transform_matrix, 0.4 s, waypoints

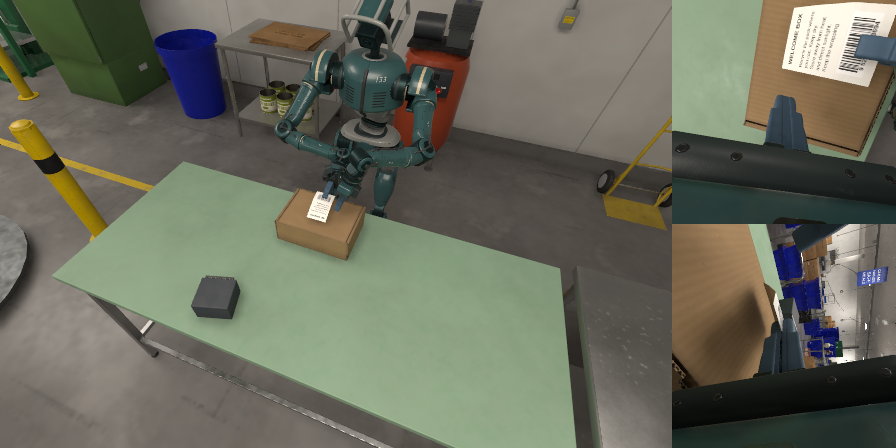R 556 0 986, 98 1 -21, 21 0 98, 0. L 623 76 1015, 22 -27 -94, -97 0 -23, 0. Base. Camera 1426 363 1857, -63 -23 -74, -36 93 2
right matrix: -0.011 0.206 0.978 0.556 1.000 -0.003 0.012 0.000 0.005 0.979 -0.206 0.986; gripper: 0.000
left matrix: -0.060 -0.974 0.220 0.623 -0.964 -0.001 -0.267 0.076 0.260 -0.228 -0.938 1.015; gripper: 0.000
base: 0.000 0.000 0.000

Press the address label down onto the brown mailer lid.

right matrix: -0.011 0.206 0.978 0.556 1.000 -0.003 0.012 0.000 0.006 0.979 -0.206 0.969
left matrix: -0.061 -0.971 0.231 0.626 -0.965 -0.002 -0.263 0.059 0.256 -0.239 -0.937 1.006
